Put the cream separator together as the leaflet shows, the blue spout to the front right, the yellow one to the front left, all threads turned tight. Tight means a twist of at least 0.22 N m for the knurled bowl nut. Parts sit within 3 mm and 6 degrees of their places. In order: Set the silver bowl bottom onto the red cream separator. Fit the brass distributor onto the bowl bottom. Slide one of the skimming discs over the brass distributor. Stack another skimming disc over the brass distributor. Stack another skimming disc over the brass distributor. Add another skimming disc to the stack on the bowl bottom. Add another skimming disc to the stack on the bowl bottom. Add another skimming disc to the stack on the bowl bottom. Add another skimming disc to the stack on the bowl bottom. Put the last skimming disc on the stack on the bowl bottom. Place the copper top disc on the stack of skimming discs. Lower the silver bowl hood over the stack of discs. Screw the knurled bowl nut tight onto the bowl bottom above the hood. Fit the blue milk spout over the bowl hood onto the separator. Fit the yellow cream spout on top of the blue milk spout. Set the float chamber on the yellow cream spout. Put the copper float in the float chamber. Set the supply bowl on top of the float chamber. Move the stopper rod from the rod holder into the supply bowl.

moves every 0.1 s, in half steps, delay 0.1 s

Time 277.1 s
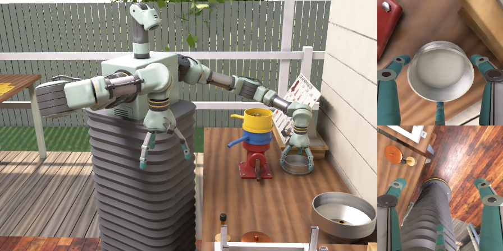C521 R474628519500600500400500510142t500419647i570541647m430541647e408575494 L621706658500600500538500593129t500573647i563464647m437464647e565627697

Lt500497500i497502500m503502500
Lt500497500i496502500m504502500
Lt500497500i495503500m505503500
Lt500497500
Lt500501500i499500500m501500500
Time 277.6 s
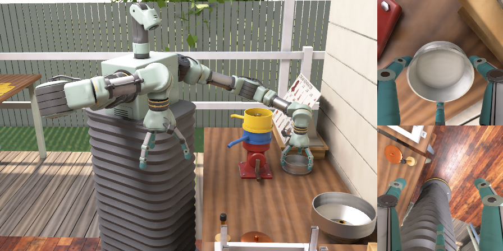C521 R474628519500600500400500510142t500419647i570541647m430541647e408575494 L621706658500600500538500593119t500570646i558467646m442467646e565627697

Lt500496501i494503501m506503501
Lt500491502i488507502m512507502
Lt500487502i483510502m517509502
Li484509501m516509501
hold
L497486501
L497470501
L499438502
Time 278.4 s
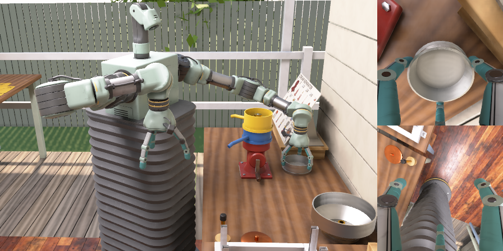C521 R474628519500600500400500510142t500419647i570541647m430541647e408575494 L621704658500600500538500593116t500568647i557468647m443467647e565627698

L497408501
L497380501
L497366501
L497358501
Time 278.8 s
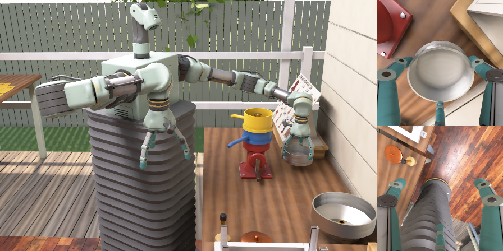C521 R474628519500600500400500510142t500419647i570541647m430541647e408575494 L621687658500600500538500593116t500568647i557468647m443467647e566618702

L498358499
L496358500
L494358499
L489358500
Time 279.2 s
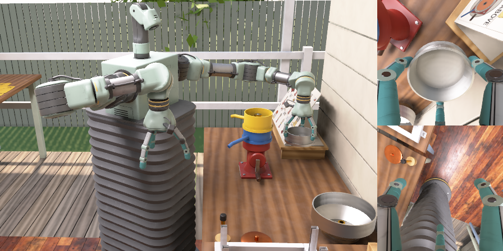C521 R474628519500600500400500510142t500419647i570541647m430541647e408575494 L621663658500600500538500593116t500568647i557468647m443467647e568605705

L482358497
L467362495
L451368492
L430384490i485509501m515510501
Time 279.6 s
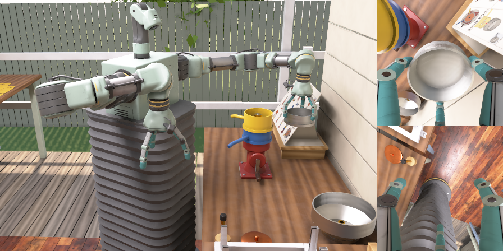C521 R474628519500600500400500510142t500419647i570541647m430541647e408575494 L616640657500600500538500593116t500568647i557468647m443467647e567593707

L407402484
L387430480
L373456476
L367480476
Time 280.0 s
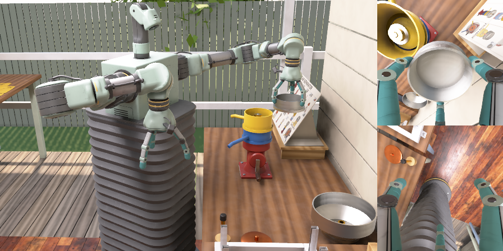C521 R474628519500600500400500510142t500419647i570541647m430541647e408575494 L599627654501600500538500593116t500568647i556468647m443468647e565588712

L365494475
L379504479
L401512482
L435514490
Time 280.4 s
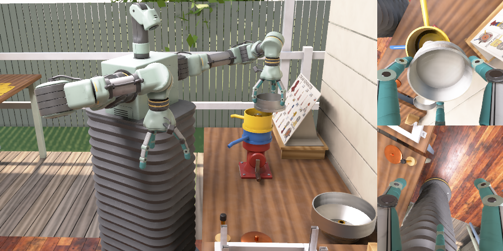C521 R474628519500600500400500510142t500419647i570541647m430541647e408575494 L579627650501600500538499593116t500568647i556468647m443468647e564590715

L464510493
hold
hold
hold
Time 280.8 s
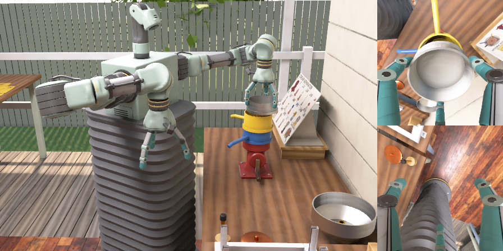C521 R474628519500600500400500510142t500419647i570541647m430541647e408575494 L574628649500600500538500593116t500568647i556468647m443468647e564591715

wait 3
L491500511
L483504519
L479508524
L482508523
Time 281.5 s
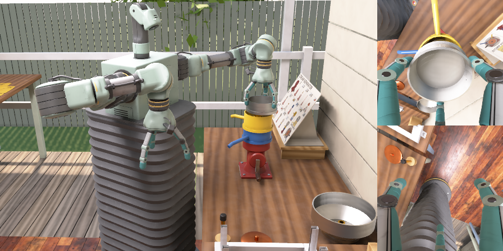C521 R474628519500600501400500510142t500419647i570541647m430541647e408575494 L573629651500600500538500593116t500568647i556468647m443468647e563592717

L487510516
L492512509i485510501m515510501
L497516503
L497518501
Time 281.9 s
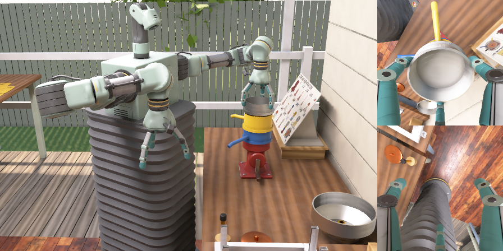C521 R474628519500600500400500510142t500419647i570541647m430541647e408575494 L571632653500600500538500593116t500568647i557468647m443468647e561594720

hold
L497506501
hold
hold
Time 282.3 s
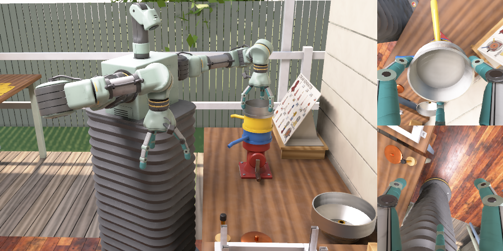C521 R474628519500600500400500510142t500419647i570541647m430541647e408575494 L571634653500600500538500593116t500568647i557468647m443468647e561595720

hold
L498496499
L499496497
hold
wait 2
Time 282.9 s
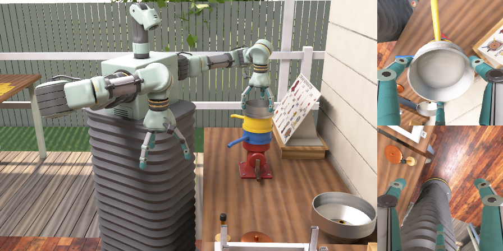C521 R474628519500600500400500510142t500419647i570541647m430541647e408575494 L571634653500600500538500593116t500568647i557468647m443468647e562595719

R521512502500490500500t500504500i497498500m502498500 L499502502t500491501i489508501m511508501
R544526504500478500500t500512500i490494500m509494500 L499506502t500497501i496503501m504503501
R571542506500464500500 L499506502t500501500i501500500m499500500
R588550507500458500500t500510499i491494499m508495499 Lt500502500i502499500m498499500
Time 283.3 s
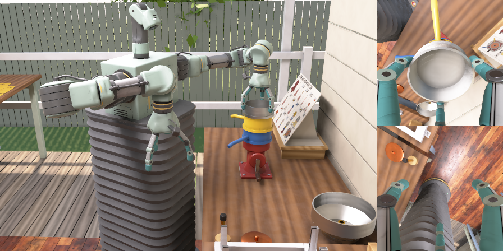C521 R480632519500600501400500500127t500429647i562536647m438536648e415574493 L571635653500600500538500593118t500570647i557468647m442468647e561595720

R596556509500454500500t500506499i491495499m508496499 Lt500503500i503498500m497498500
R598558509498452499500t500505500i491494500m509495500 L497494501t500504500i503498500m497498500
R598558509499452497500t500505500i490494500m510495500 L497470501t500510500i510493500m490494500
R598558509499452497500t500506500i489494500m510494500 L497440501t500508500i510493500m490494500
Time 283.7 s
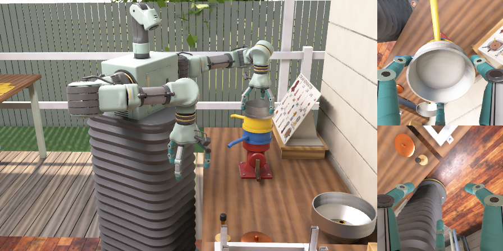C521 R497642520499600500404499472107t500436646i551530647m447530647e433575493 L572634653500600500538500593129t500575647i562465647m438465647e562595719

R596558509501452498500t500507500i490494500m510495500 L497406501t500506500
R596558509501452498500t500508500i490494500m510494500 L496382500
R597558507501452498500t500508500i490494500m510494500 L496366500e500410480
R599558507499452497500t500508500i490494500m510494500 L494360499e492396483
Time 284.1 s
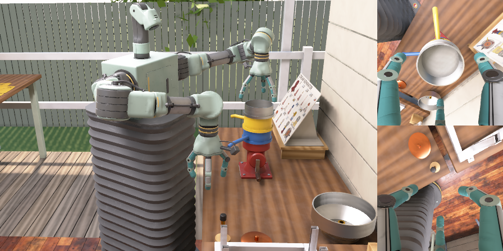C521 R514652522499600500416499446082t500446646i540523647m459524647e450579496 L572616653500600500538500593142t500581647i570459647m430460647e562584717

R599558507499452497500t500508500i490494500m510494500 L490358504e479382489
R598556509499452497500t500510500i490494500m511494500 L483364508e468382493
R596556509501452498500t500512500i490495500m511494500 L470386515e462398503
R595558508501452498500t500512500i495498500m505497500 L456414521e460422513
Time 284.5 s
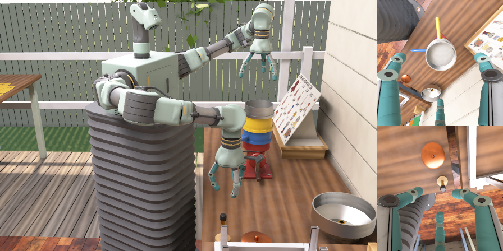C521 R532662523499600500434500425057t500457646i528516647m471517647e467584501 L570594654500600500538500593142t500581647i570459647m430460647e557565716

R588566507498452499500t500512500i496498500m505497500 L445450527e466454524
R582576507499452497500i499499500m501499500 L445476527e474480526
R567588505499452497500t500502499i494496498m507496498 L461492520
R553598503501452498500t500502500i499499500m501499500 L478498510
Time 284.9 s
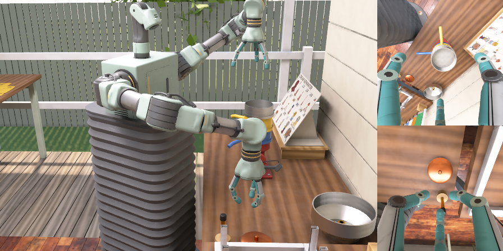C521 R546675524499600500458500409043t500468646i524514646m475514647e481593510 L561588658500600500538500593142t500581647i570459647m430460647e552559721

R536606502499452497500t500502500i497498499m503498499
R522608500499454497500t500507499i494497498m506496498
R511596500499462497500t500501500i501501500m499500500
R502578501500474500500t500503499i497498499m503498499
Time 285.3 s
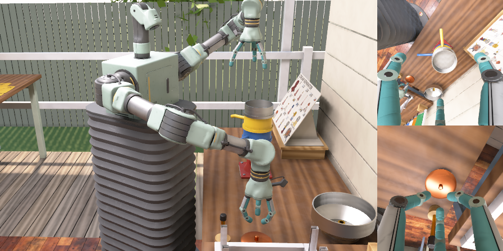C521 R552694524500600500484500401033t500472646i520512645m480511645e487606516 L561588658500600500538500593142t500581647i570459647m430460647e552559721

R499546502500486500500t500500501i505502502m496503502 L496496500
R496522500m497502501
Ri504502501
R496498498
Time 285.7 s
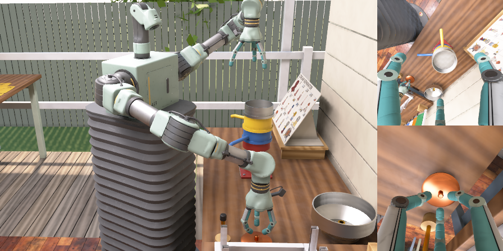C521 R552700524500600500490500400039t500472647i524513647m477513647e488610518 L561588659500600500538500593142t500581647i570459647m430460647e552559721

hold
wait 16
L494496498
hold
hold
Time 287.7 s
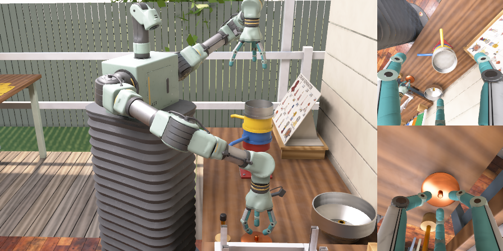C521 R552700524500600500490500401040t500472647i524514646m476514647e488610518 L561588658500600500538500593142t500581647i570459647m430460647e552559721

hold
L508490492
L522484485
L537492479
L543510475
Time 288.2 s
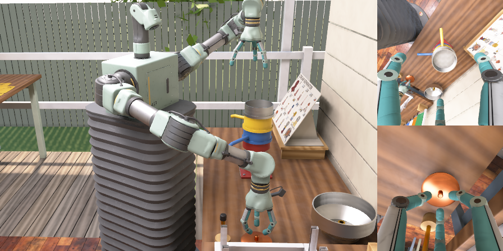C521 R552700524500600500490500401040t500472647i524514646m476514647e488610518 L563587657500600500538500593142t500581647i570459647m430460647e552558719

L540546478
L531580483
L520608489
L511620494
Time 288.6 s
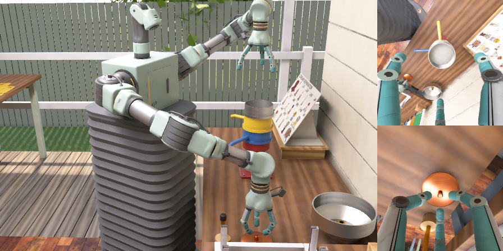C521 R552700524500600500490500401040t500472647i524514646m476514647e488610518 L570595653500600500538500593142t500581647i570459647m430460647e556564717

L504624495
L500620496
L497602497
L496578498
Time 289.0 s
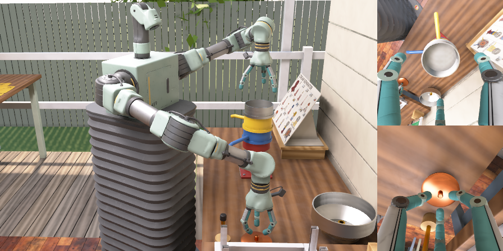C521 R552700524500600500490500401040t500472647i524514646m476514647e488610518 L571617653500600500538500593142t500581647i570459647m430460647e559576720

L496544500
hold
hold
hold
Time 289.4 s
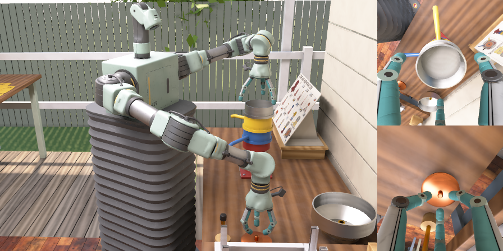C521 R552700524500600500490500401040t500472647i524514646m476514647e488610518 L571625653500600500538500593142t500581647i570459647m430460647e559580721

L498496499
hold
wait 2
L498518499t500496500i497502500m503501500
L498538499m504502500
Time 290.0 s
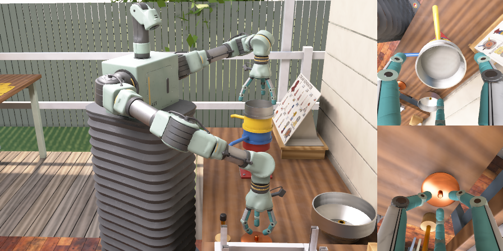C521 R552700524500600500490500401040t500472647i524514646m476514647e488610518 L571625653500600500538500593142t500581647i570459647m430460647e559580721

L498552499t500496500i497502500
L498548499t500497499i497502499m503502499
L496532498t500497499i497502499m503502499
Lt500497500i497502500m504502500
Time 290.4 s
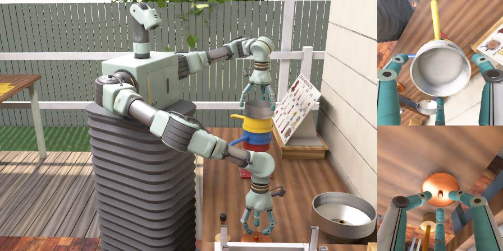C521 R552700524500600500490500401040t500472647i524514646m476514647e488610518 L572633653500600500538500593134t500576647i565462647m435463647e560584721

Lt500497500i496502500m504502500
Lt500497500i496503500m505502500
Lt500497500i496502500m504502500
Lt500497500i496502500m504502500
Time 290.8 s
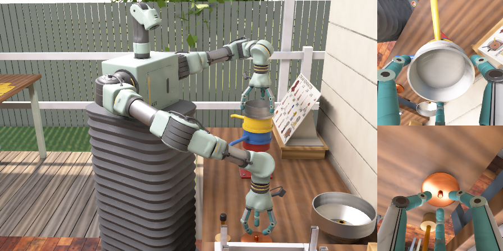C521 R552700524500600500490500401040t500472647i524514646m476514647e488610518 L572634653500600500538500593123t500571647i560466647m441466647e560584721

Lt500497500i496502500m504503500
Lt500496500i496502500m504503500
Lt500501500i499500500m501501500
Lt500496501i494504501m506503501
Lt500491502i488507502m512507502
Lt500487501i484510501m517509501
Lt500487501m516509501
hold
L497494501
L498492499m515510501
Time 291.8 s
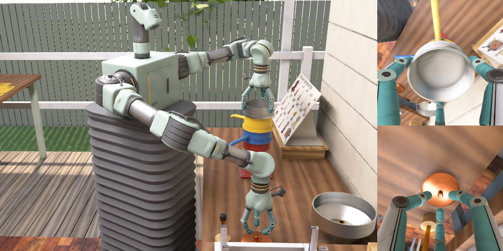C521 R552700524500600500490500401040t500472647i524514646m476514647e488610518 L572634653500600500538500593116t500568647i556467647m444467647e560584721

L498490499
hold
hold
hold
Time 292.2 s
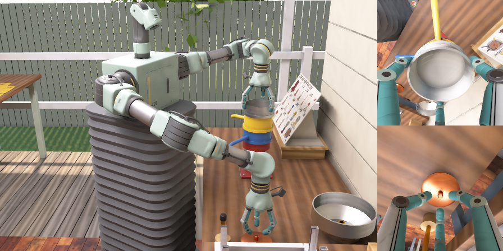C521 R552700524500600500490500401040t500472647i524514646m476514647e488610518 L572634653500600500538500593116t500568647i556467647m444467647e560584721

hold
L495496502
hold
L492496503
L492498503
hold
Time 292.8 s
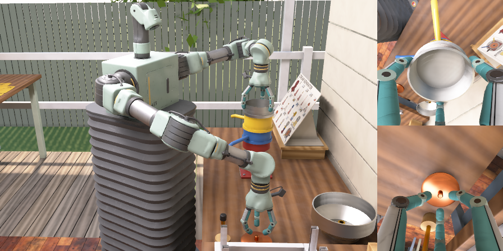C521 R552700524500600500490500401040t500472647i524514646m476514647e488610518 L571634653500600500538500593116t500568647i556467647m444467647e559584722

hold
hold
L498500499t500491501i489507501m511508501
R496498498 L496504498t500497501i496502501m504503501
Lt500501500i501500500m499500500
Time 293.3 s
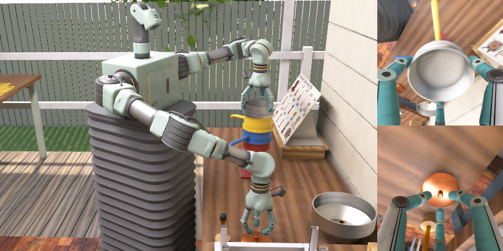C521 R552700524500600500490500401040t500472647i524514646m476514647e488610518 L571634653500600500538500593117t500569647i557467647m444467647e559585722

L496502500t500502500i502499500m498499500
R496498500 L497498501t500503500i503498500m497498500
L497492501t500504500i504498500m497498500
L498470499t500510500i510494500m489494500
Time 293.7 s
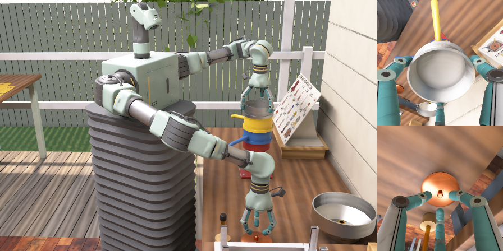C521 R552700524500600500490500401040t500472647i524514646m476514647e488610518 L571635653500600500538500593124t500573647i560465647m440466647e559585722

L496442498t500507501i510494500m489494500
L496408498t500506500
L496382498e498440484
L496366500500502500500e493424480
